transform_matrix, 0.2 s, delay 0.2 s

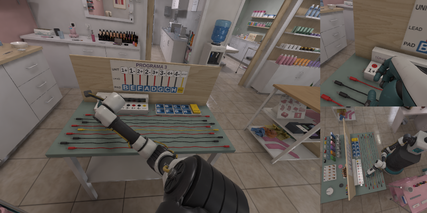R 602 -412 113, 51 23 -83, 59 -79 15, 10, tips 18 29 106, 18 65 108, 6 43 74, -10 40 66, -22 39 60. Base. Head -62 34. Camera 95 -83 574, 31 -73 -61, -88 -46 11
matrix: 0.623 0.591 0.512 0.602 0.564 -0.793 0.229 -0.412 0.542 0.146 -0.828 0.113; gripper: 0.010; thumb: 0.018 0.029 0.106; index: 0.018 0.065 0.108; middle: 0.006 0.043 0.074; ring: -0.010 0.040 0.066; little: -0.022 0.039 0.060
base: 0.000 0.000 0.000
head: -1.090 0.593

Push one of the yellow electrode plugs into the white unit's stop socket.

matrix: 0.712 0.550 0.437 0.614 0.513 -0.832 0.212 -0.367 0.480 0.073 -0.874 0.096; thumb: 0.017 0.029 0.106; little: -0.021 0.040 0.060
base: 0.000 0.000 0.001
